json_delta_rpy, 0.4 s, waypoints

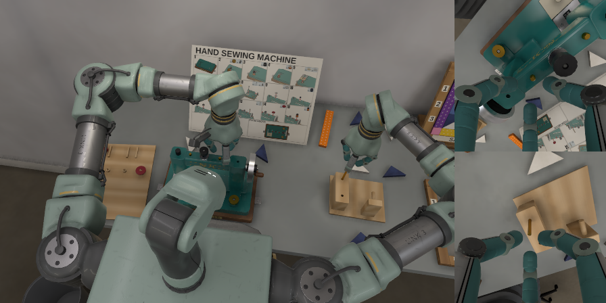R 488 -377 155, 0 0 -100, -82 -57 0, 22, tips 0 -19 146, 17 10 146, -16 9 146. L 424 -8 225, 0 1 -100, 22 98 1, 34, tips 0 26 147, 22 -13 146, -21 -12 146. Base. Camera -130 -91 1047, 56 7 -83, 14 -99 1

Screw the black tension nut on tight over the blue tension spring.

{"right": {"position": {"x": -1.6, "y": 3.2, "z": 2.1}, "rotation": {"roll": -0.1, "pitch": -0.2, "yaw": 0.0}, "thumb": {"thumb_x": 0.0, "thumb_y": 0.3, "thumb_z": 0.0}, "index": {"index_x": -0.5, "index_y": -0.2, "index_z": 0.0}, "middle": {"middle_x": 0.7, "middle_y": -0.1, "middle_z": 0.0}}, "left": {"position": {"x": -1.6, "y": 2.1, "z": 0.8}, "rotation": {"roll": -0.2, "pitch": -0.2, "yaw": 0.0}, "grip": 0.23, "thumb": {"thumb_x": 0.0, "thumb_y": -1.1, "thumb_z": -0.6}, "index": {"index_x": -0.7, "index_y": 0.6, "index_z": 0.0}, "middle": {"middle_x": -0.1, "middle_y": 0.0, "middle_z": 0.0}}, "base": {"forward": -1.0, "left": 0.1, "turn_left": 0.0}}
